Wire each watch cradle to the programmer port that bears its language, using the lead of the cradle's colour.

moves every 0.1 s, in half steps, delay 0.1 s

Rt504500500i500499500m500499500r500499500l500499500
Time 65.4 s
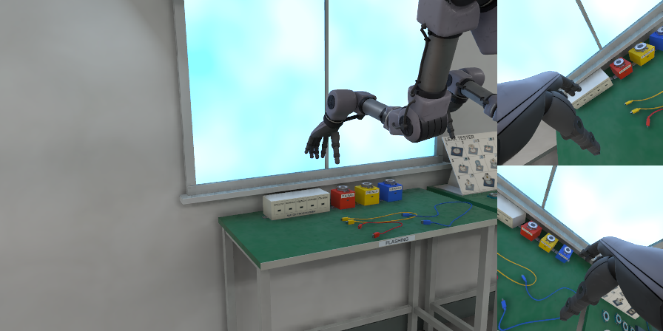C512 R674559648500600500467500594096t515488623i526605624m505606625r484606622l460602603e696535550 L567572616500600500533500406096t515512623i526395624m505394625r484394622l460398603e608531521

Rt508513502m500485501r501490501l502489505
Rt506523503i500498501m500482501r502482503l503486506
Rt503540502i499495501m500486502r502482502l503486505
Rt501540497m500483498r502483501l503485504
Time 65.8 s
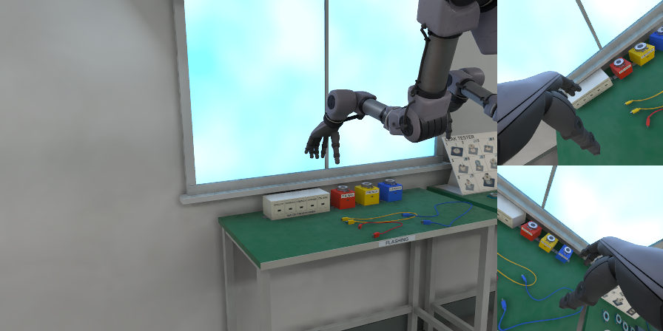C512 R674559648500600500467500594078t522505626i526604625m505591626r485593624l463591608e696535550 L567572616500600500533500406096t515512623i526395624m505394625r484394622l460398603e608532521

Rt502538493m500483497r502483499l503485503
Rt503531490i500496500m500483496r502483498l503485501
Rt502520493i500495500m500484495r501483497l503485500
Ri500495500m500485494r501484495l503485499
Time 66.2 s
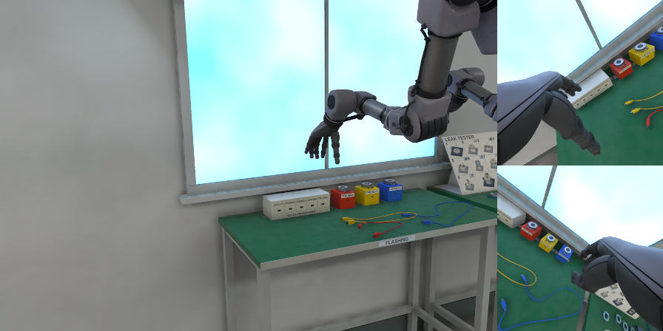C512 R674559648500600500467500594019t524551619i525597626m505571623r487571623l467571612e696535550 L567572616500600500533500406096t515512623i526395624m505394625r484394622l460398603e608532521

Ri499494500m500485493r501484494l503485498
Ri499494500m500486492r501485493l503486497
Rm500487491r501486492l503486496
Rm500488491r501487491l503486495
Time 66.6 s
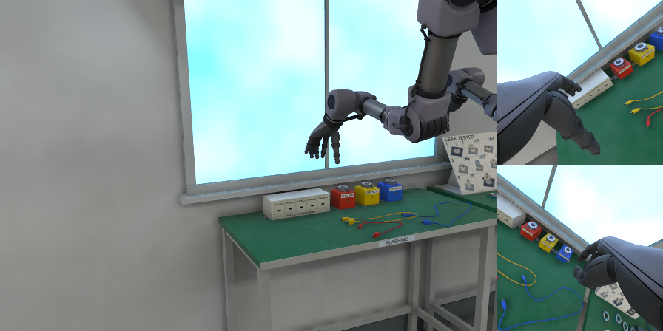C512 R674559648500600500467500594000t525557616i524589626m505552614r489551615l471553609e696535550 L567572616500600500533500406096t515512623i526395624m505394625r484394622l460398603e608531521

Rm500489490r501487490l503487494
R502496500500502502500m500490489r501488490l502489494 L499494504
R502488502503504504500m500491489r501489489l501492495 L496486511502500502500
R506476501505508505500m500492488r501490488l501495495 L492468522507500503500
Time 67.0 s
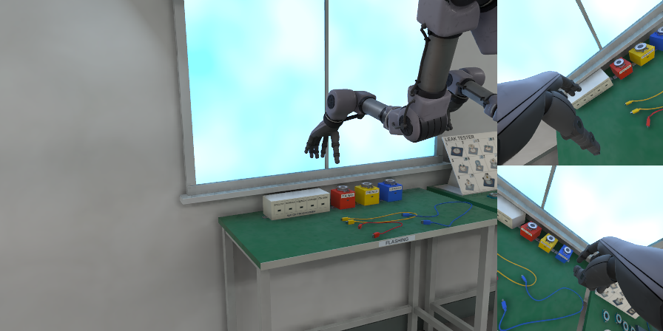C512 R675559648499600500467499595000t525557616i524588626m505538601r490534603l474537602e697535550 L567571617500600500533500406096t515512623i526395624m505394625r484394622l460398603e608531521

R509464502510514508500m500493488r500492489l501497496 L490450533511500502500
R511460504513518514500m500496490r500496491l500498496 L486434542513500504500
R513458504516522517500m500498492r500498493l500498496 L483420550513500506500
R515464503516524517500m500500494r500500495l500497496 L482412552515500505500
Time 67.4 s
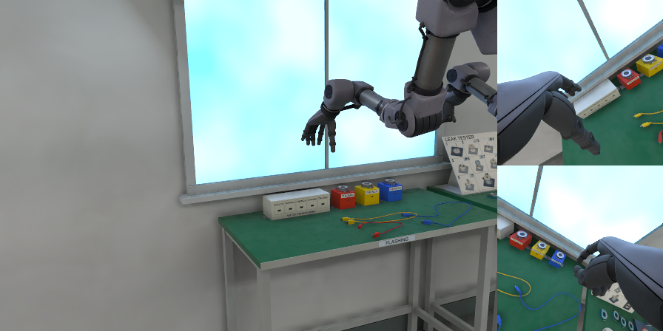C512 R676551649492599508478490597000t525557616i524588626m505530586r491526589l475532596e698536548 L564560624497600508533508406096t515512623i526395624m505394625r484394622l460398603e607529525

R515474503516524517500m500501495r500500495l500497495 L483412548515500505500
R513484504516522517500m500502495r500501495l500498496 L482410544516500507500
R513494502513520516500m500502496r500501495l500499496 L484408544516500507500
R511500502511516512500m500502496r500501495l500499496 L486406543515500505500
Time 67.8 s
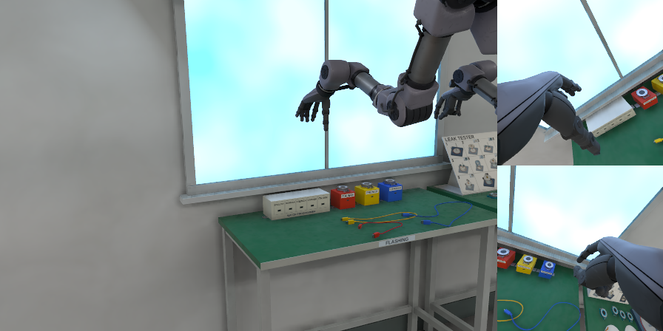C512 R679546650482596521496478597000t525557616i524588626m505532579r490526582l475529590e701538544 L560541635493598518533520408096t515512623i526395624m505394625r484394622l460398603e604523533

R507502503507512507500m500502496r500501495l500499496 L485406540515500505500
Rm500502496r500502495l500499495 L487404535517500505500
R500502500m500502496r500502496l500499495 L488400533517500505500
Rr500502496l500499495 L491410528515500505500
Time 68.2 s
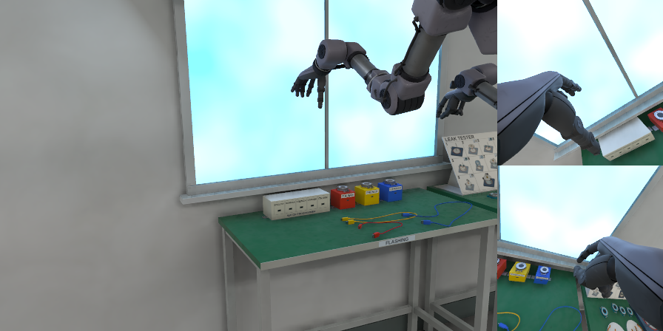C512 R680546650480594527504474596000t525557616i524588626m505534574r490528575l476528584e702539540 L557521643490595530532531410096t515512623i526395624m505394625r484394622l460398603e601516540

Rm500501499r500502496l500499495 L493418526513500506500
Rr500502496l500500496 L493436518511500504500
Rr500502496l500500496 L494456511507500503500
Rr500503496l500500496 L497478505
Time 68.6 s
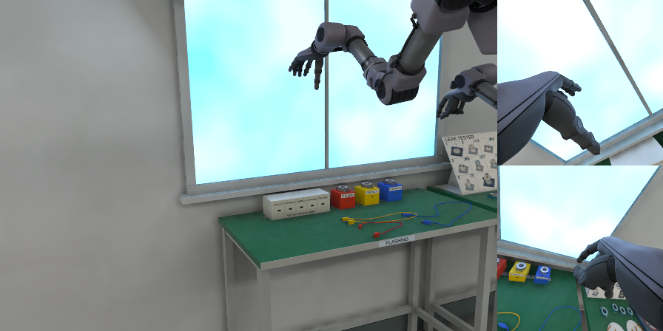C512 R680547650480594527504474596000t525557616i524588626m505535572r490530570l476527578e702539540 L556505648487592538531540414096t515512623i526395624m505394625r484394622l460398603e599510545

Rl500500496 L500492502
Rr500501499l500501496
Rl500501496 L500500500
Rl500501496
Rl500501496 B503503506
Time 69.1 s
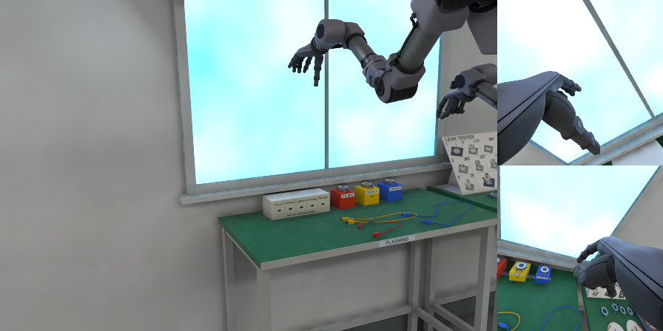C512 R680547650480594527504474596000t525557616i524588626m505535572r489533567l475528572e702539540 L556504649486591538530540414096t515512623i526395624m505394625r484394622l460398603e599509546

Rl500501496 B510512521
R496500501500500502500l500502496 B518521538
Rl500502496 B522527548
Rl500502497 B520524544
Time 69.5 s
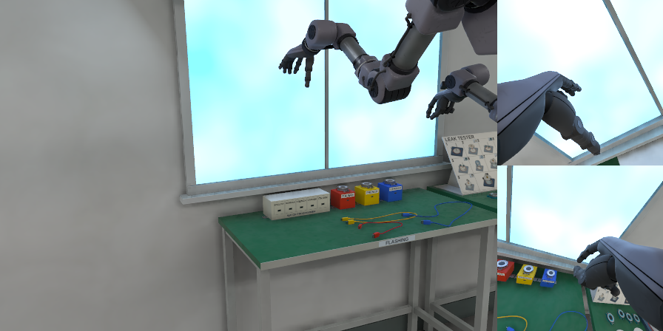C512 R666547653478594525499474596000t525557616i524588626m505535572r489533567l475529567e694539544 L542504645484591537535540416096t515512623i526395624m505394625r484394622l460398603e591509545

Rl500502497 B513516529
hold
hold
hold
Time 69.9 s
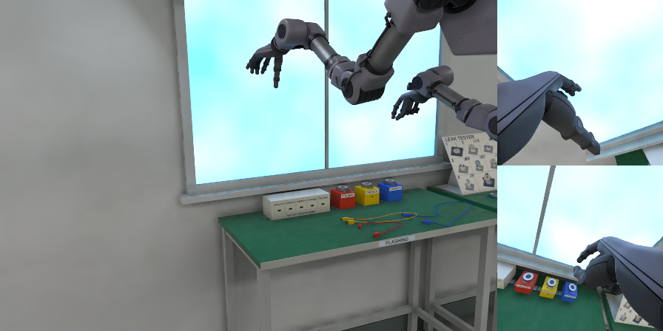C512 R641547656476594523490474596000t525557616i524588626m505535572r489533567l474532563e680539550 L519503637481591536542541419096t515512623i526395624m505394625r484394622l460398603e577509542

hold
hold
hold
hold
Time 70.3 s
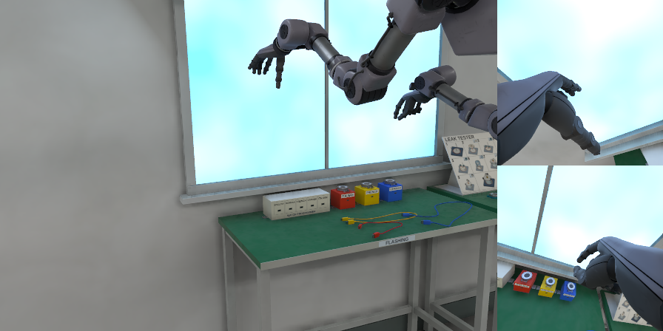C512 R643547656476594524491474596000t525557616i524588626m505535572r489533567l474532563e681539550 L520504637481591536542540419096t515512623i526395624m505394625r484394622l460398603e578509542

R500504500 L500504500
R500512500e500512500 L500512500e500512500
R500522500e500522500 L500522500e500522500
R500530500e500532502 L500530500e500530502
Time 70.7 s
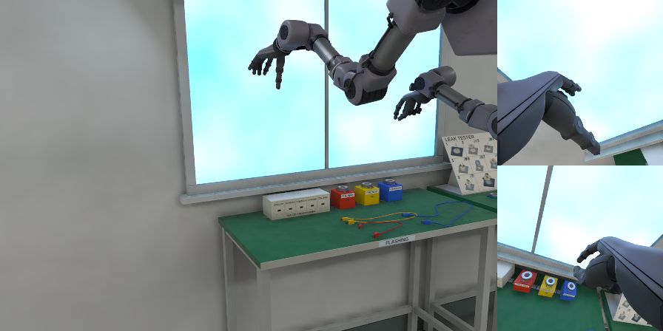C512 R643548656476594524491474596000t525557616i524588626m505535572r489533567l474532563e681540550 L520505637481591536542541419096t515512623i526395624m505394625r484394622l460398603e578510542

R500534500e500538500 L500534500e500536500
R500544500e500544500 L500544500e500544500
R500552500e500546498 L500552500e500548498
R500554500e502546496 L500554500e502548496
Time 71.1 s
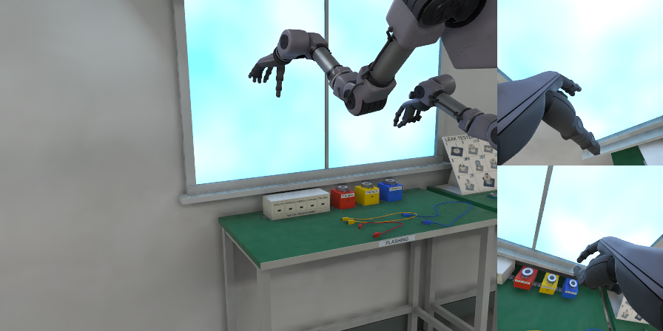C512 R643555656476594524491474596000t525557616i524588626m505535572r489533567l474532563e681548550 L520512637481591536542540419096t515512623i526395624m505394625r484394622l460398603e578517542

R500548500e500544498 L500548500e500546498
R500546500e500544498 L500544500e500544500
R500542500e500544500 L500542500e500544500
R500544500e500544500 L500544500e500544500
